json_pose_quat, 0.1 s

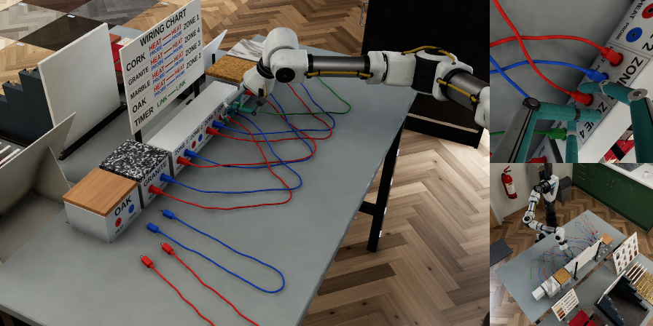R 747 -482 46, 48 -4 -88, 87 -7 48, 38, tips 0 37 173, 17 10 200, -17 10 200. Base. Camera 246 740 936, 28 -73 -62, -93 -36 0
{"arm": {"position": [0.747, -0.482, 0.046], "rotation": [0.182, 0.713, 0.655, 0.169], "gripper": 0.038, "thumb": [0.000, 0.037, 0.173], "index": [0.017, 0.010, 0.200], "middle": [-0.017, 0.010, 0.200]}, "base": [0.000, 0.000, 0.000]}

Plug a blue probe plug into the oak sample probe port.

{"arm": {"position": [0.745, -0.481, 0.049], "thumb": [0.000, 0.037, 0.172]}}
